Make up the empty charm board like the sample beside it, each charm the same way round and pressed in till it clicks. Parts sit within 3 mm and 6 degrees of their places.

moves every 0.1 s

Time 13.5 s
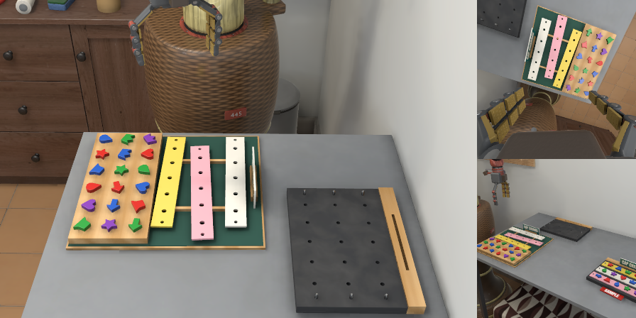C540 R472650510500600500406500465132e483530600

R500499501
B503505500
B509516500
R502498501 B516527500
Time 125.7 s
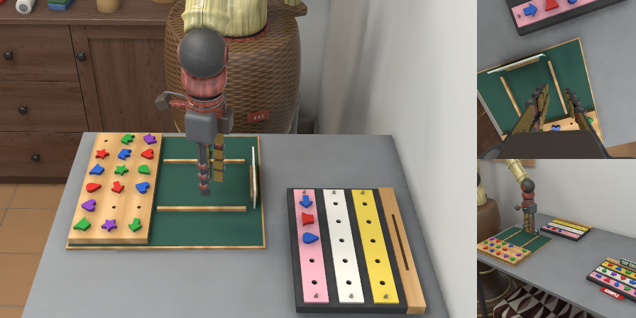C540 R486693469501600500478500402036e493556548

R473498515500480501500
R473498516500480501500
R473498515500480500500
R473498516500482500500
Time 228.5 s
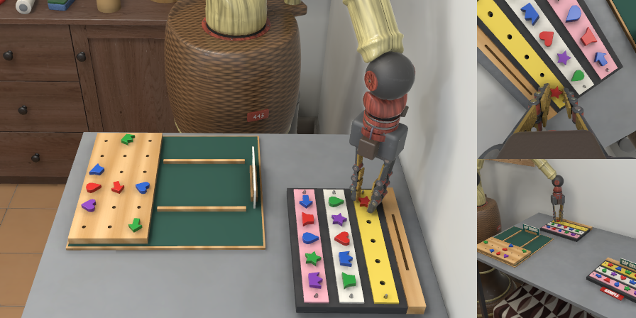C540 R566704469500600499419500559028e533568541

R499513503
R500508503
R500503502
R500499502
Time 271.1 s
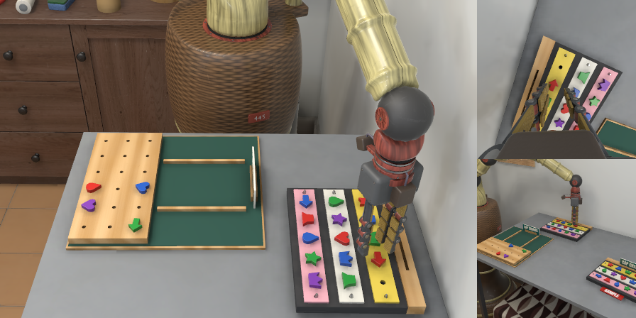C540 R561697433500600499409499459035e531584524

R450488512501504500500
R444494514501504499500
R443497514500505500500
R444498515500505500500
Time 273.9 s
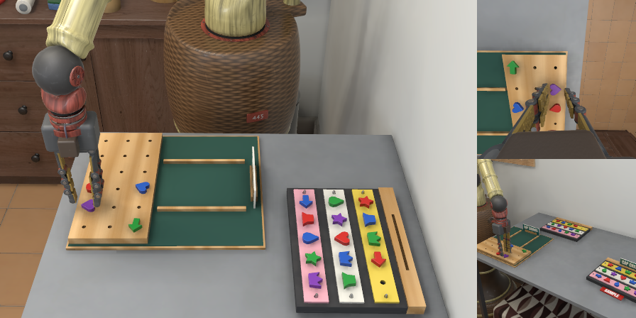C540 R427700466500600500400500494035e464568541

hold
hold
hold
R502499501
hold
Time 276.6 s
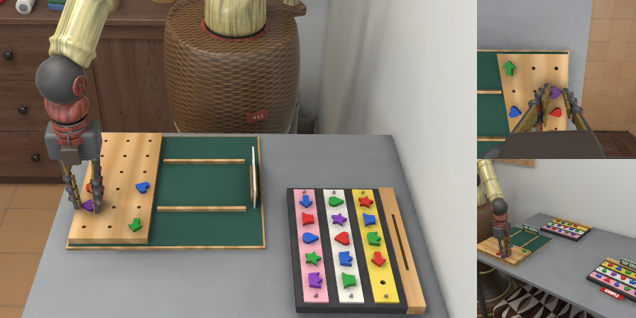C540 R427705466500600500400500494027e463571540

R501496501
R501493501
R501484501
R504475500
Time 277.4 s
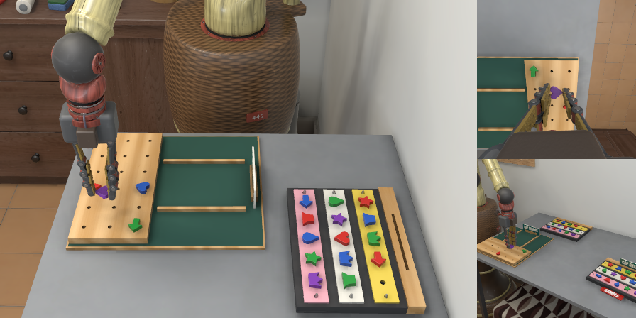C540 R439692462499600500400499495027e471564542

R553499483
R553499483
R553498484500501499500
R553497484
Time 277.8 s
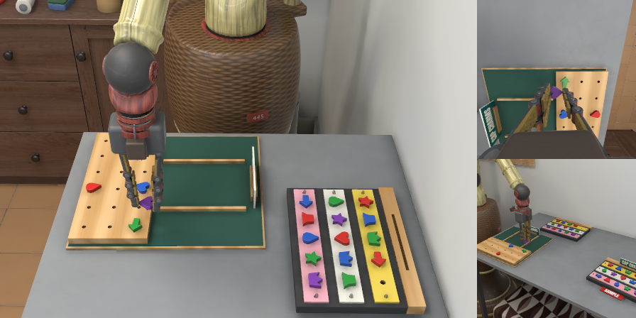C540 R459692455499600500400499495027e481564538

R553498483
R553498483499501500500
R553499483
R553499484
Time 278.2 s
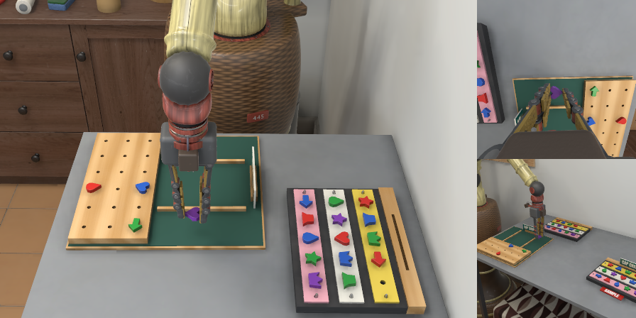C540 R484692447499600500400499497027e492566534

R553498483500501499500
R553498483
R553498483
R553499484
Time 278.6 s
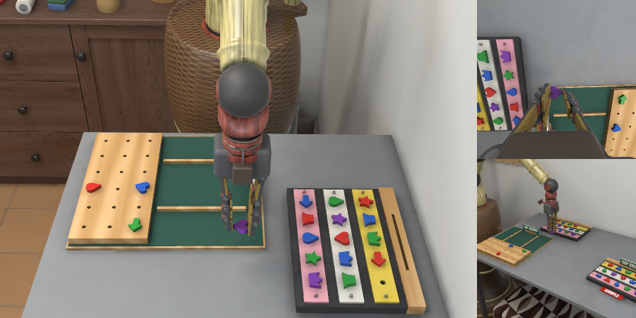C540 R503692440499600501400499498027e502570529

R553498484499501499500
R553498483
R553498483499501500500
R553498483
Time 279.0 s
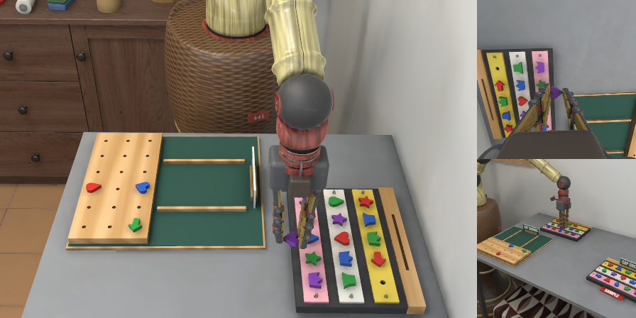C540 R525692433500600500400500499027e513577525

R553499484
R553499484500501499500
R553498483
R551499483499501499500
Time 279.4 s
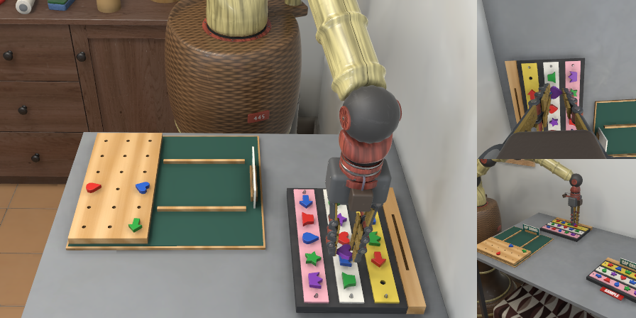C540 R551692424499600501400499500027e525587519

R543506486
R533512490
R519516495
R507516499
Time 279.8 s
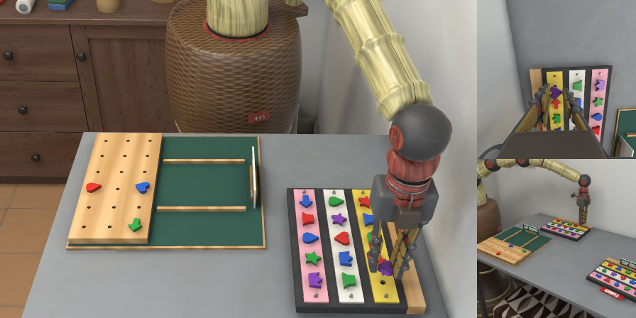C540 R566697419499600500400499501027e533598515

R500510501
hold
hold
hold
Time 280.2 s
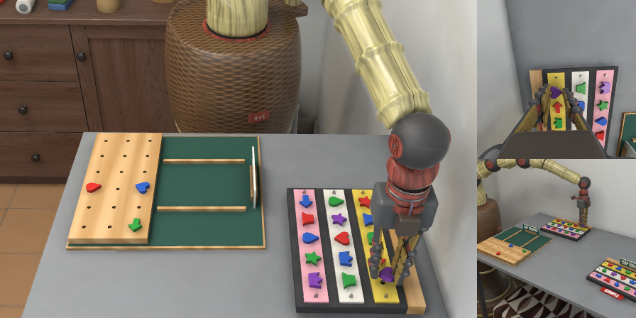C540 R566700419500600500400500501027e533600515

hold
hold
R497498502
R497498502
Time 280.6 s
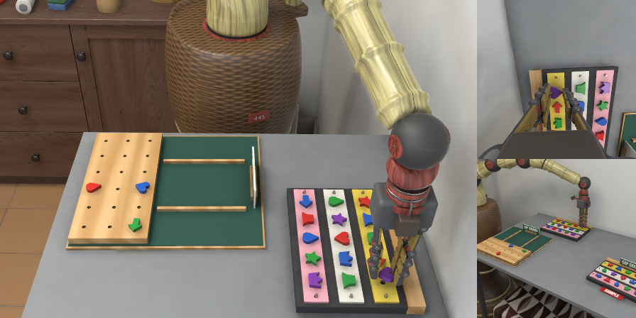C540 R566700419500600500400500501027e533600515

hold
hold
R499500501
R499502501500499500500
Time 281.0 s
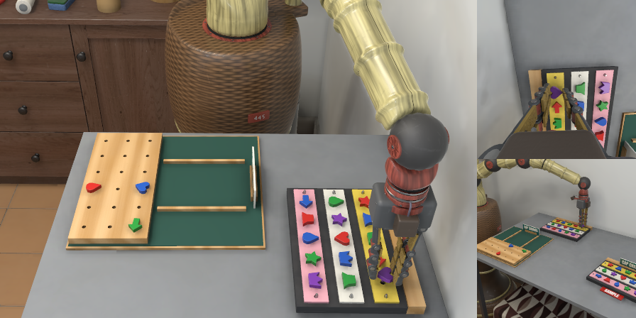C540 R566700419500600500400500501027e533600515

R499504501
R499504501
R499504502
R499504502
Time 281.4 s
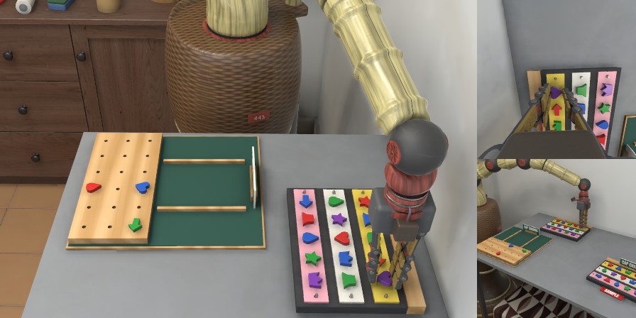C540 R566703419500600500400500500027e533601514

hold
hold
hold
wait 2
R499502502
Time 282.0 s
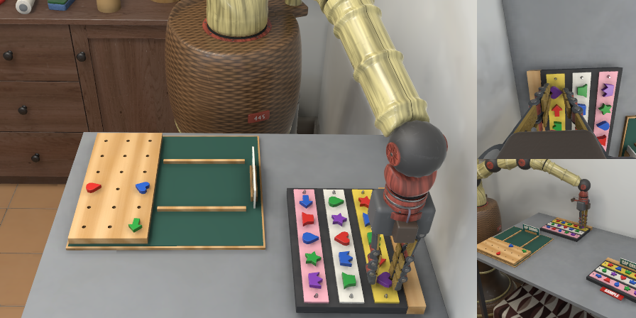C540 R566703419500600500400500500027e533601514

R498506502
R498509503
R498513503
R498516504
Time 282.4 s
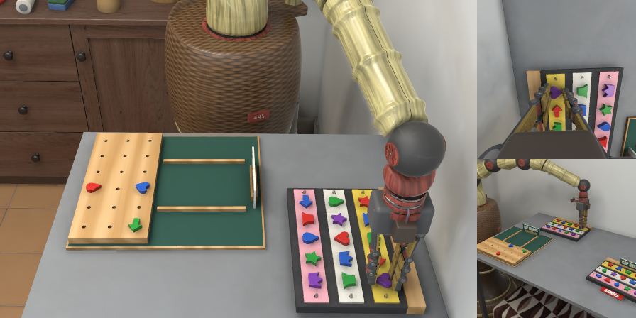C540 R566704419500600499400500500027e533602514

R498518504
R498515504
R498510503
R498505502
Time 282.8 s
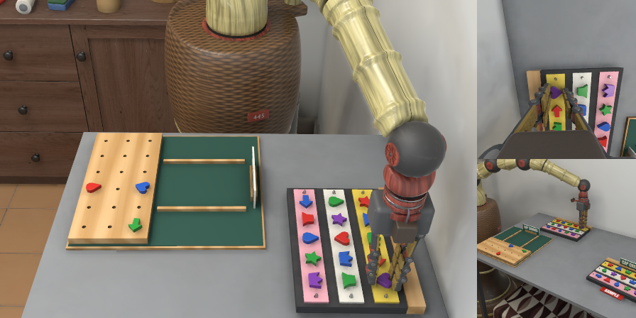C540 R566704419500600500400500500027e533603514

R499501502
R499500502
hold
R498500502
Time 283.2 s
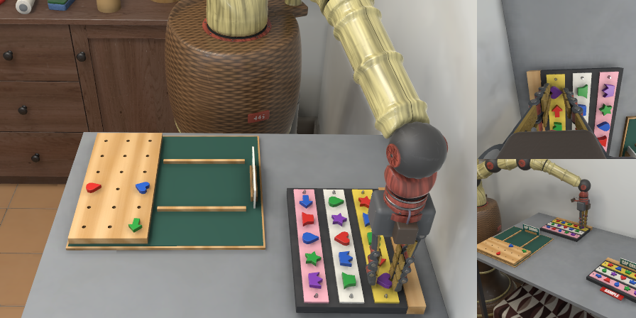C540 R566704419500600500400500500027e533602514

hold
hold
R498502502
R498504503
R498510504
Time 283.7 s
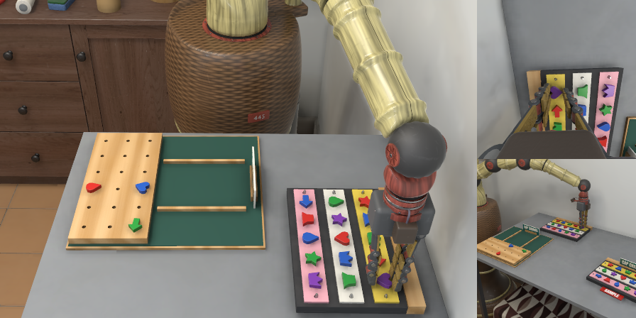C540 R566704419500600499400500500027e533602514

R498517505
R497521505
R497523505
R497519505
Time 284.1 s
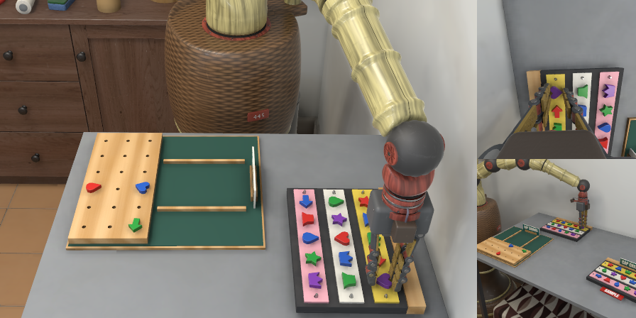C540 R566704419500600498400500500027e533603514

R498513504
R498506503
R499500502
R498499502
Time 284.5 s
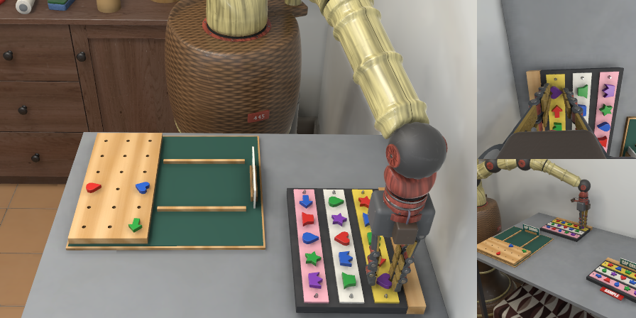C540 R566704419500600500400500500027e533603514

hold
hold
R499497502
hold
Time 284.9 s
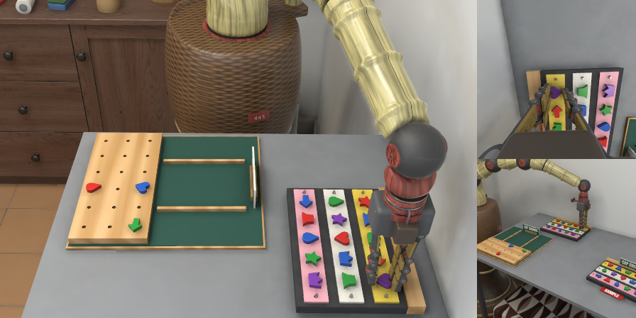C540 R566704419500600500400500500027e533602514

hold
hold
R498497502500500500510
R498497502500500500506
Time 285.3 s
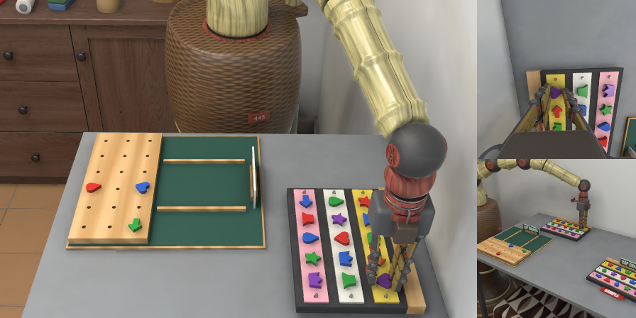C540 R566704419500600499400500500027e533601514

hold
hold
hold
hold
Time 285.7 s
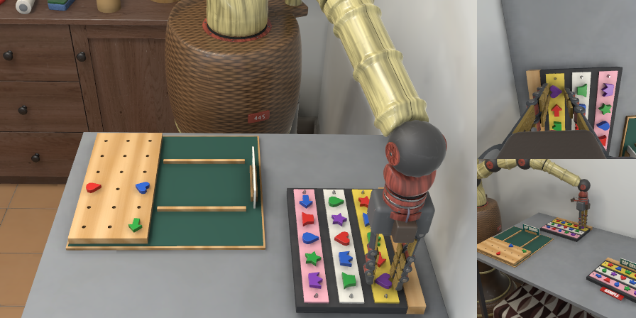C540 R566704419500600500400500500033e533601514

R499498501
R500495501
R499488501
R498480502
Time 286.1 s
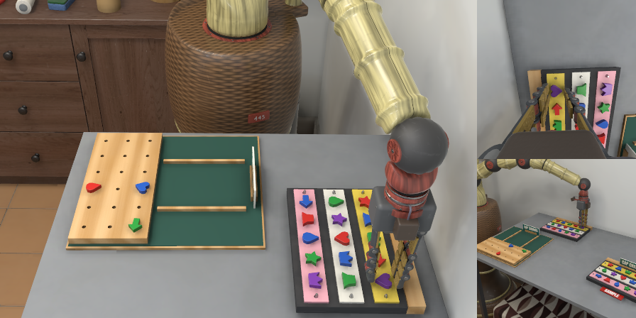C540 R566702419500600500400500500033e533600515

R492475509
R482474521
R471476533
R464485541
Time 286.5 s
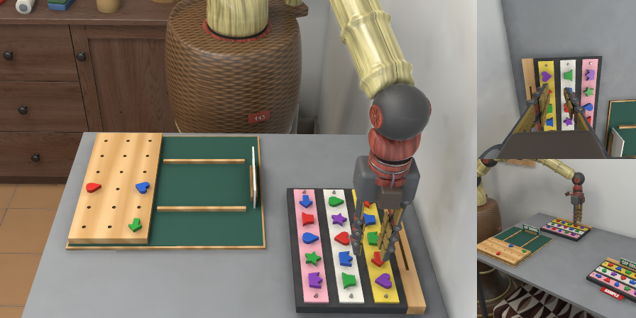C540 R559693426500600499400500500033e529586521

R461494545
R461499546
R461498545
R461498545
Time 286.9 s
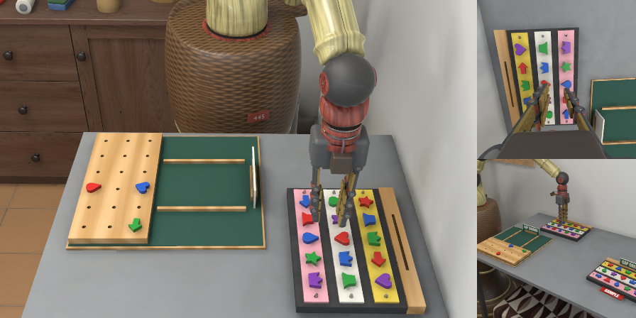C540 R541692447500600499400500500033e520569533

R461498546
R461498546
R461498546
R462499546
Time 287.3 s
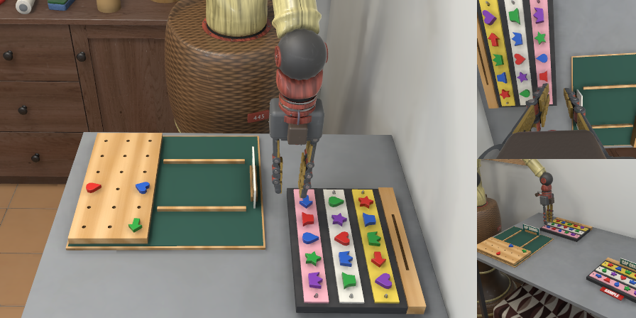C540 R525691466500600499400500500033e512558546

R463499544
R466498540
R471499534
R480503523
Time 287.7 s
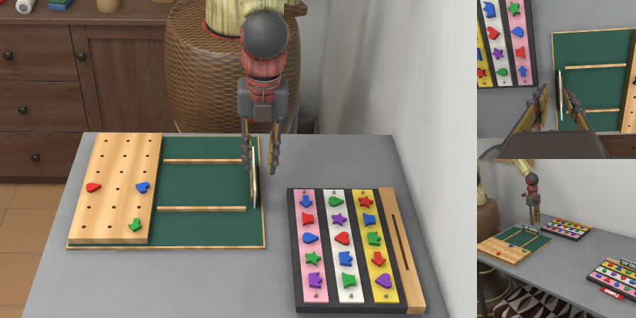C540 R512692482500600499400500500033e505551557

R489506513
R495504505
R499500502501499500500
hold
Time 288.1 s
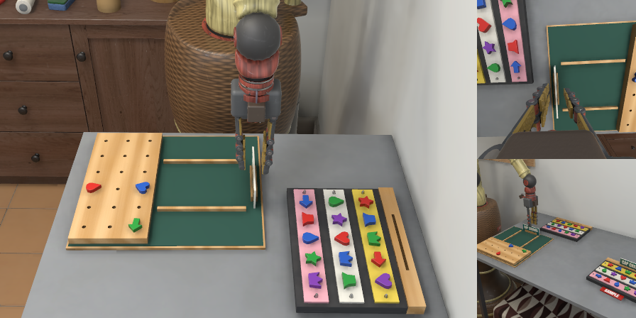C540 R510694484500600500400500499033e504551557

R500498502500500500500
R500501502500500500485
R500508502
R501515502
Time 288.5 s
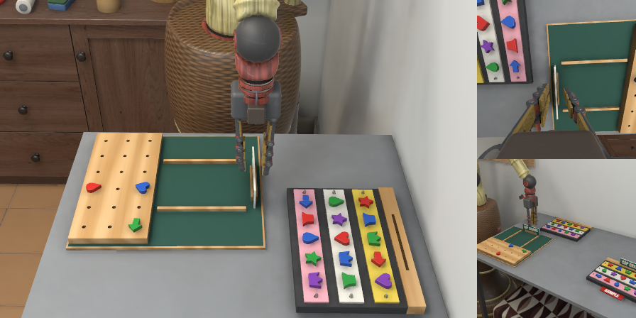C540 R510695484500600500400500499033e504551556

R500517503
R500514502
R500506501
hold
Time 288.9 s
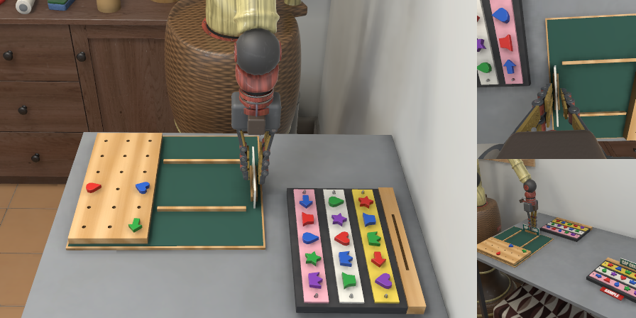C540 R510701484500600500400500499018e504554553

hold
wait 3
R500499501
hold
hold
